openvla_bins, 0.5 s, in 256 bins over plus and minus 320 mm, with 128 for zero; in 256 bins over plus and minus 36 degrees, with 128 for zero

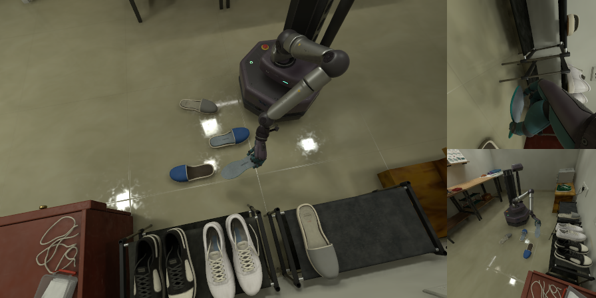R 150 60 1124, -51 50 70, 36 86 -35, 41, tips 15 9 125, 16 84 126, 6 45 63, -10 43 56, -22 42 51. Base. Camera 1308, -3 -36 -93

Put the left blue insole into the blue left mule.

89 131 153 129 139 154 69 128 128 128 128 128 128 128 128 128 128 128 128 128 128 128 128 128 128
